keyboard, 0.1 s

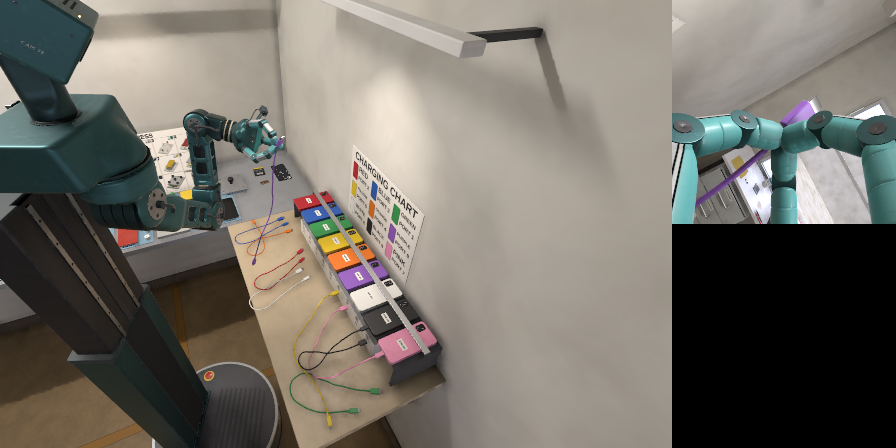R -135 422 767, 81 -8 -58, -53 -50 -68, 0, tips 0 -9 137, 5 3 135, -8 5 137. Base. Camera 1016, 2 67 75, 100 -3 0

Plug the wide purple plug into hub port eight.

> d8 w4 j1
